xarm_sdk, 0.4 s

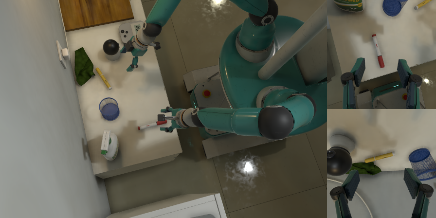R 600 -218 142, 48 9 -87, -8 100 6, 80. L 513 85 182, 43 -27 -86, -28 -95 16, 60. Camera 675 344 1422, -13 -24 -96, -96 25 7
right.set_servo_cartesian([599.9, -217.9, 141.7, 176.3, 29.1, -177.5])
right.set_gripper_position(710)
left.set_servo_cartesian([512.7, 84.7, 182.4, 169.5, -28.9, -11.1])
left.set_gripper_position(533)

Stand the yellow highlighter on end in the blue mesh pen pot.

right.set_servo_cartesian([643.6, -195.1, 112.8, 180.6, 28.1, -196.5])
right.set_gripper_position(675)
left.set_servo_cartesian([502.8, 70.1, 128.6, 176.1, -28.2, -7.5])
left.set_gripper_position(444)
